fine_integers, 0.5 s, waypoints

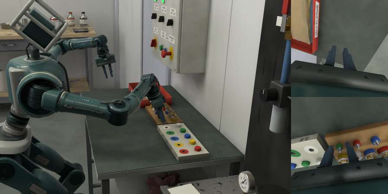R 595 -96 36, 34 -1 -94, -1 100 -1, 34. L 402 333 143, 21 0 -98, -98 0 -21, 20. Base. Camera 138 -1499 679, 24 91 -34, 97 -25 1
59483,-9645,3555,-119,27972,-100,3432,40206,33340,14258,-21092,21075,-2175,2029,0,0,0

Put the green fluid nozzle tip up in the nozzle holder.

59519,-9669,3325,-116,27973,-100,3132,40205,33338,14259,-21091,21076,-2175,2029,-6,28,1
